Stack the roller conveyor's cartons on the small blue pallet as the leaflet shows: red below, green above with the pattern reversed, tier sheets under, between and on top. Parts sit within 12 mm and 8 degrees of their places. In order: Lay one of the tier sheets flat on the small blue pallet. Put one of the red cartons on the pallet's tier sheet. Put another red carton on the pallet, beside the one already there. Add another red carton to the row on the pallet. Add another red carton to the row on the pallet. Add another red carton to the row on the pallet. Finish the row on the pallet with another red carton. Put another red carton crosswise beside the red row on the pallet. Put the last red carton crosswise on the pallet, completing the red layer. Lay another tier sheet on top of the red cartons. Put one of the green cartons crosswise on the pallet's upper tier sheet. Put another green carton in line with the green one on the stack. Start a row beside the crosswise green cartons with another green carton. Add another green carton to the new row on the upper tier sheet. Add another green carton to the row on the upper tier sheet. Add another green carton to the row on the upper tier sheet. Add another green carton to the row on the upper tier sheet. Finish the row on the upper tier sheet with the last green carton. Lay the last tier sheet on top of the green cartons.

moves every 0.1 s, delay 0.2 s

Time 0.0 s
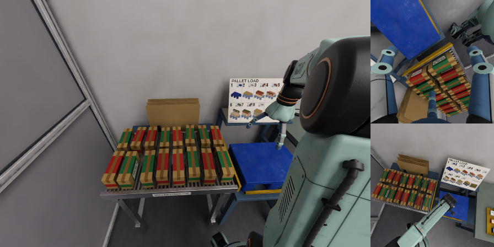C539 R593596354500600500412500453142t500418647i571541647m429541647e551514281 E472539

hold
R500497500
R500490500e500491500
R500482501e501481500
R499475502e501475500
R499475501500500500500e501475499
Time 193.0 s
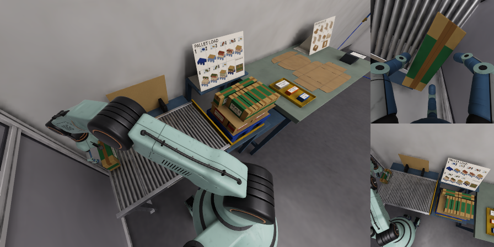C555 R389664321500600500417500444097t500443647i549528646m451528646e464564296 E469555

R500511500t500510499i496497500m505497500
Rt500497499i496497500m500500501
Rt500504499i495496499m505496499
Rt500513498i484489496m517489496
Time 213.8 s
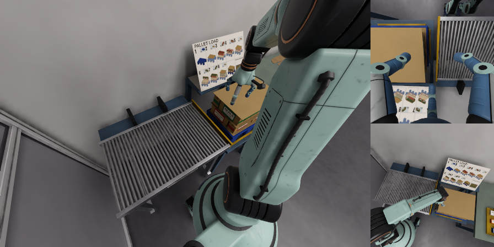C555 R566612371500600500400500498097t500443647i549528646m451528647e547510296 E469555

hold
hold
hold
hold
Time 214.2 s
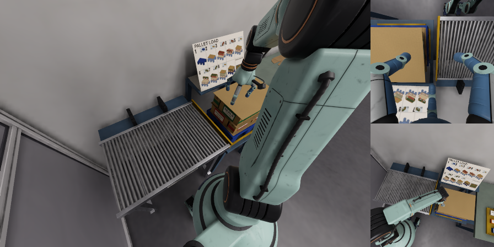C555 R566612371500600500400500498097t500443647i549528646m451528647e547510296 E469555

hold
hold
hold
hold
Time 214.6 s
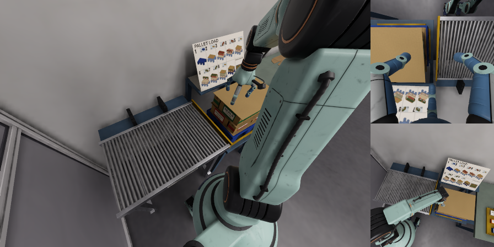C555 R566612371500600500400500498097t500443647i549528646m451528647e547510296 E469555

done
